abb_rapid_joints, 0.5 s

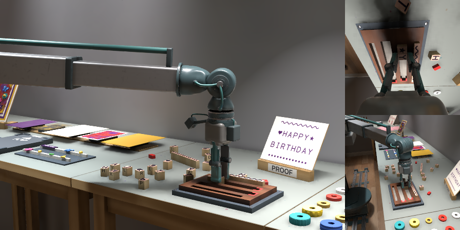R joints 62 87 246 246 0 -87 -152, 491 -840 43, 0 0 -100, 100 0 0, 24. Torso joints 635. Base. Camera -551 -1499 381, 78 61 -15, 61 -79 0
MoveAbsJ [62.3,86.7,245.7,245.7,0.1,-86.9,-152.1], vmax, fine, tool0;
g_MoveTo 23.7;
Set_torso [635.2];
Set_base [0.0,0.0,0.0];

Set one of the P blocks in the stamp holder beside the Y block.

MoveAbsJ [62.2,87.7,245.0,245.0,0.1,-87.9,-151.6], vmax, fine, tool0;
g_MoveTo 25.9;
